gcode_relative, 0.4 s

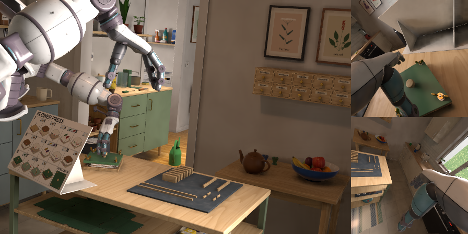R 392 -514 532, 1 -1 -100, 100 0 1, 119, tips 21 -14 152, 30 130 154, 6 130 155. L 502 389 79, -1 0 -100, 34 94 0, 119, tips 21 45 130, 30 -159 130, 6 -160 132. Base. Camera 69 -1783 687, 34 92 -18, 94 -33 8

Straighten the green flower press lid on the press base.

T2 G91 G1 X0.5 Y1.1 Z-33.2
